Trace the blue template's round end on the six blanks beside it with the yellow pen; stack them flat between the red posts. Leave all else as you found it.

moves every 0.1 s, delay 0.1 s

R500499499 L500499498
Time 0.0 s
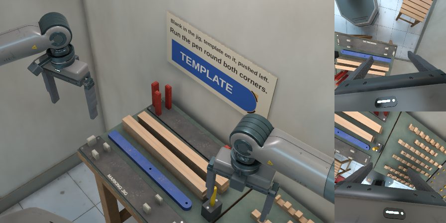C546 R543717380500600500589500454128e608660326 L431704451500600500411500546128e357651413

B500504496
B501515485
B502529471
B503543457
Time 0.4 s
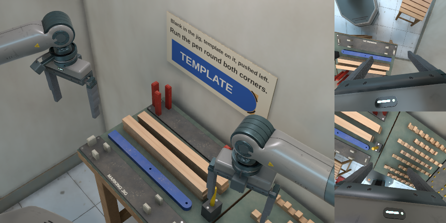C546 R543717378500600500587500452128e606660325 L434704453500600500413500548128e357651415

B503553448
B504560442
R499499499 L499499500 B505561439
B505559440
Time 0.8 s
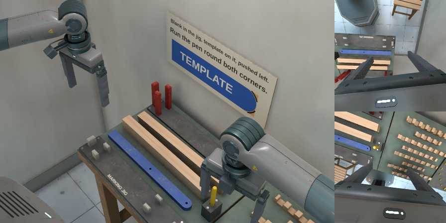C546 R537717377500600500579500438128e593660314 L441704468500600500421500562128e360651440

B504553446
B503544456
B502531468
B501517482
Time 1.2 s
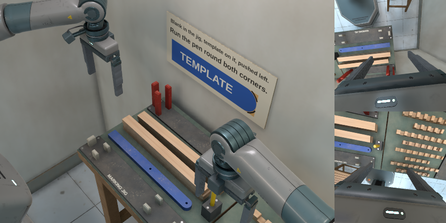C546 R532717376500600499569500427128e577660304 L451705481500600499431500573128e368651466

hold
hold
hold
hold
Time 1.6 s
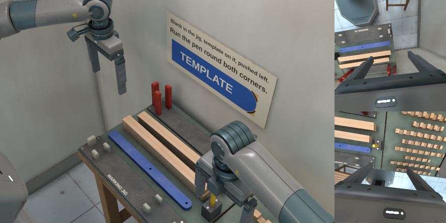C546 R533717375500600500567500426128e574660302 L453704481500600500433500574128e370650471

hold
hold
hold
hold
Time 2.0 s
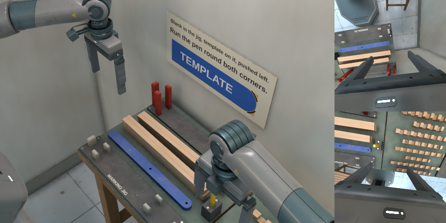C546 R532717375500600500567500426128e574660302 L453705482500600499433500574128e370651471

hold
L500499498
L501500496499499499500
L504501492497498498500
L506502487495496496500
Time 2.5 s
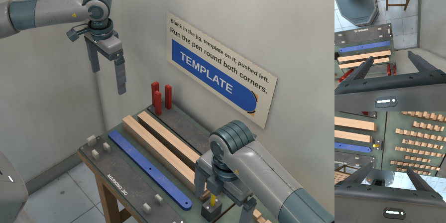C546 R532717375500600500567500426128e574660302 L453705481500600499433501574128e369651471

L509502483492495495500
L511502479490494493500e497503500
L514502474488492492500e497503500
L516501470486490491500e495504500
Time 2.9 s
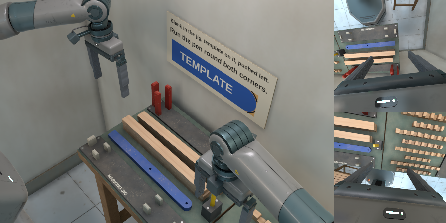C546 R532717375500600500567500426128e574660302 L456706477506599491429510570128e368652471

L519498466483488491500e495507501
L521495464480486490500e494508501
L523492462478484490500e493510501
L524487460475482490500e491510500
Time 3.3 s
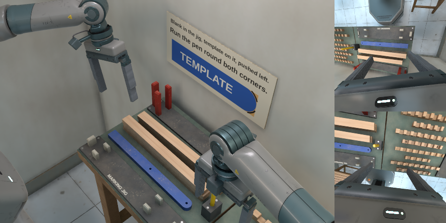C546 R532717375500600500567500426128e574660302 L463706466519595475423530556128e366654471

L526481460472480490500e490511500
L527475461469478490500e488510499
L528469464466476491500
L528463468463475493500
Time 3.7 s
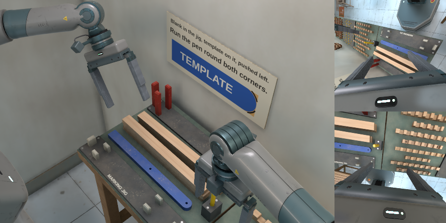C546 R532717375500600500567500426128e574660302 L472700453539580454419553523128e362657471

L528457475460473495500
L528452484457472497500e486511498
L527449494454471498500e485510497
L526448505451470500500
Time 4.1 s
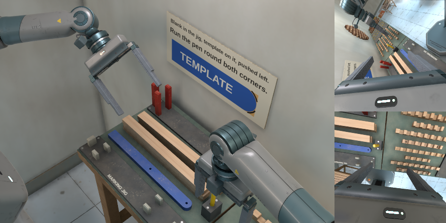C546 R532717375500600500567500426128e574660302 L482687444562551440424558471128e357662470

L523449517449470502500
L521452527447470503500
L520457536446471504500
L520463540446472504500e490508497
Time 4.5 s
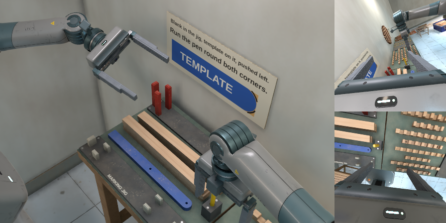C546 R532717375500600500567500426128e574660302 L491670449583516446444523420128e351666469

L521471541448474505500e496504499
L522479538451476506500e502502501
L524490532454478507500e507500503
L525502524457480510500
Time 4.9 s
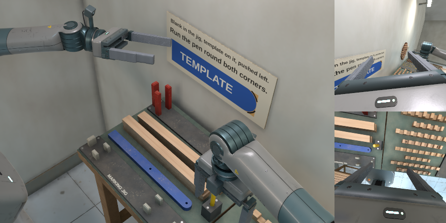C546 R532717375500600500567500426128e574660302 L497659464596494473473465410128e349667468

L526514514461483513500
L527523504464485516500e524495508
L528530496467487518500e531494509
L527536492467487521500e536491509
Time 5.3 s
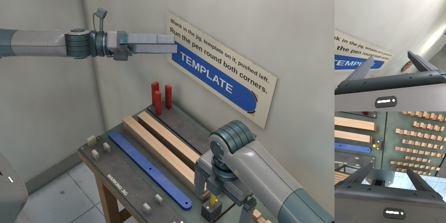C546 R532717375500600500567500426128e574660302 L506662471600499497498424435128e354666470

L523541492467486523500e537489508
L517543492467485525500e538485506
L509543492469483525500e536487505
L501543489471482526500e534487504
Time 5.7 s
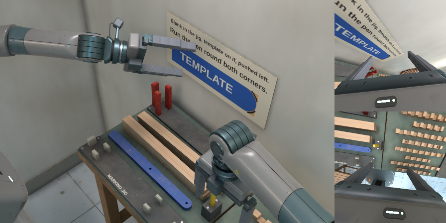C546 R532717375500600500567500426128e574660302 L515676469596526508527408473128e365662473

L493542485473482526500e533489503
L487542481475483526500e531490502
L481539478477484526500e529490501
L477536475480484526500e530490500
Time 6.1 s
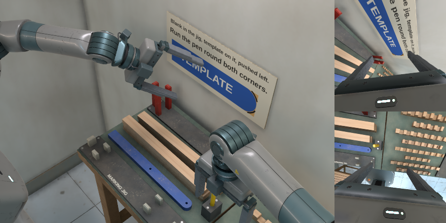C546 R532717375500600500567500426128e574660302 L514691465582556513555417514128e376658474

L473531472482485526500e530489499
L470526471485486526500e529491499
L467521471487488525500e527491498
L465517472489489524500e525493498
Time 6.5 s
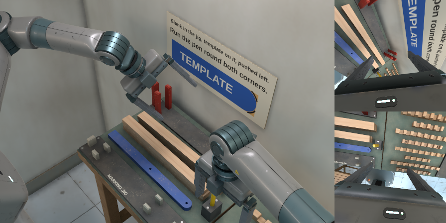C546 R532717375500600500567500426128e574660302 L506703456559581509571444542128e385655474

L465513474491490523500e523494498
L466510476493491522500e522495498
L468506478495492521500e523493497
L469503480496493519500e519493497
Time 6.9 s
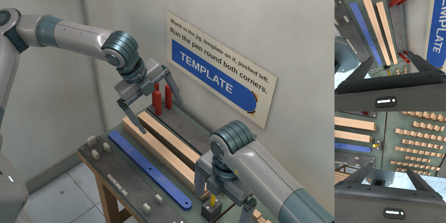C546 R532717375500600500567500426128e574660302 L494708447534594504576470557128e392653474

L471501482497494517500e518495497
L474500484498495515500e513498499
L477498487498496513500e513498498
L481497489499497511500e510498499
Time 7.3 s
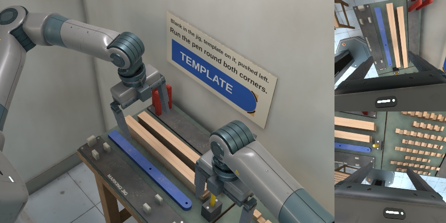C546 R532717375500600500567500426128e574660302 L484709440513599501576489564128e398650473

L485497492499498508500e510499498
L488498494500499506500
L492498496500499504500
hold
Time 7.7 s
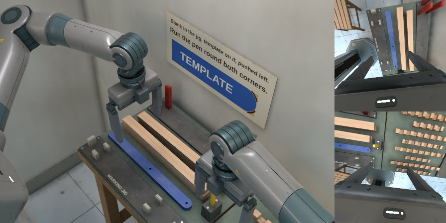C546 R532717375500600500567500426128e574660302 L479709437502600500574498567128e400650472

L498499498
hold
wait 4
L499498498
hold
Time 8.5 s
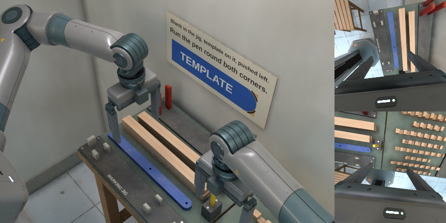C546 R532717375500600500567500426128e574660302 L478709437500600500574500567128e401649472

hold
hold
R499501507500500500460 L503505503500500500460
R499503517500500500460 L509513507500500500460
R500508532500500500460 L517527514500500501460
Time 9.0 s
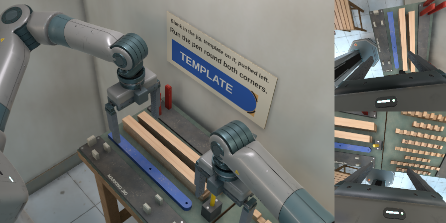C546 R532717376500600500567500426127e574660303 L478709437500600500574500567121e401649472

R500511545500500500460 L523538520500500500460
R500513552501500500460 L527547523500500500462
R499512552501500500478 L528552523
R499509541 L526553521e519527501
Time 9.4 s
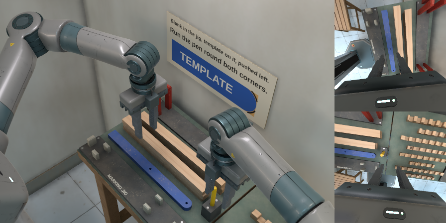C546 R532721389499600499567500426047e571662315 L485721443499600500574501567044e406656473

R500506529501500499500 L522549518e518526500
R500503515 L516539513e513522500
L511527508e509518500
L506514504e507508499
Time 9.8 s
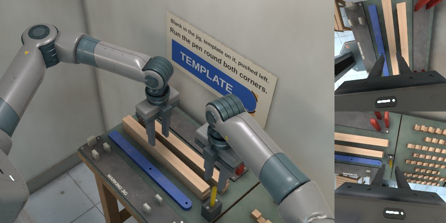C546 R532724402500600499567500426036e568664325 L493738450499600499574501567044e412665474

L502505500e505503499
hold
hold
hold
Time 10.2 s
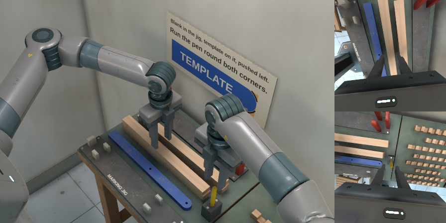C546 R532724402500600500567500426036e567664325 L494742451500600500574500567044e413667474

hold
L500499499
R499498498
hold
R499498498
hold
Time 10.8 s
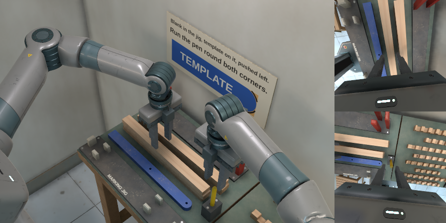C546 R532724402500600500567500426036e567664325 L494742451500600500574500567044e413667474

hold
R500505498
R500512498
R500524498
R500533499 L500500499
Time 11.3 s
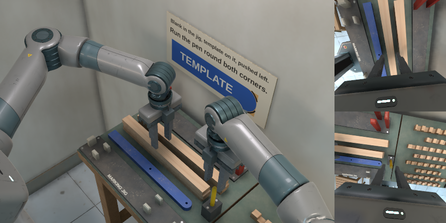C546 R532726401500600500567500426036e568665325 L494742451500600500574500567044e413667474

R500537499 L500506499
R500537499 L500514499
R500535499e501519500 L500524499
R500533499 L500529498
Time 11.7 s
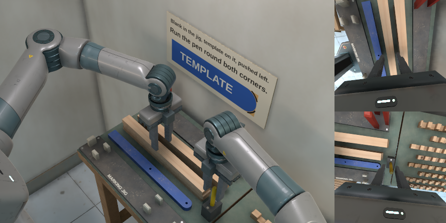C546 R532739402500600500567500426036e568672325 L494745451500600500574500567044e413669474

R500526499 L500528498
R500519499 L500522499
R500510499 L500512499
L500505499
